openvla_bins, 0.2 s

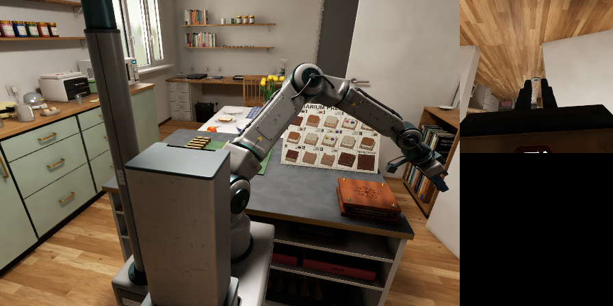R 678 105 822, 67 71 24, 12 -42 90, 16. Base. Camera 560, -1 -91 -42

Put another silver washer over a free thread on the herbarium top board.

88 120 148 128 107 119 23 128 128 128
